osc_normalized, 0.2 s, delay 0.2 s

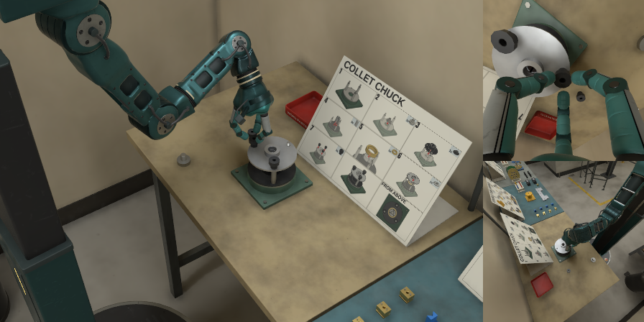R 478 -9 986, 0 0 -100, -4 100 0, 25, tips 0 -22 152, 18 11 152, -18 10 152. Base. Camera -266 -998 2101, 41 58 -70, 81 -59 -1

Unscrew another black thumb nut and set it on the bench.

[-0.002, -0.002, -0.027, 0.000, 0.002, -0.077, 0.64, 0.000, 0.000, 0.000, 0.000, 0.000, 0.000, 0.000, 0.000, 0.000, 0.000, 0.000, 0.000]
